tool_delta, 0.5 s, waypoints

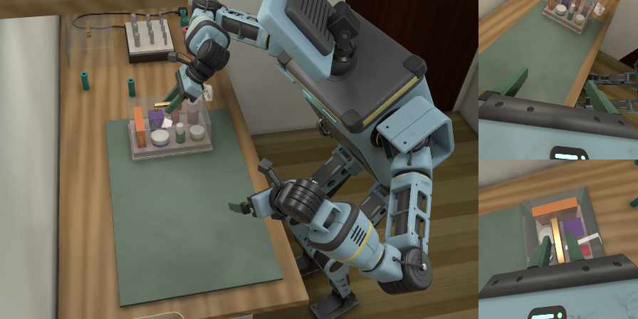R -164 1013 1265, -62 77 -14, -23 0 97, 29. L 79 949 855, -41 66 63, 84 2 54, 110. Base. Camera 1155, 3 70 72, 100 -4 0

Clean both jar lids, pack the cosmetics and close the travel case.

R514500483500500500505 L500500500 B500500500
